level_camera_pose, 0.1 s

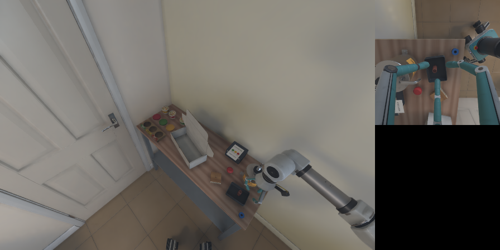R 342 806 257, 1 100 0, -96 1 -27, 46, tips 0 -29 200, 26 15 199, -25 14 200. Base. Camera 975, 0 73 68, 100 1 0
R586701314501600500404501473046t500500500i500500500m500500500 B500500500

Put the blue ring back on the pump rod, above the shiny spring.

R580715304500600500404500473046
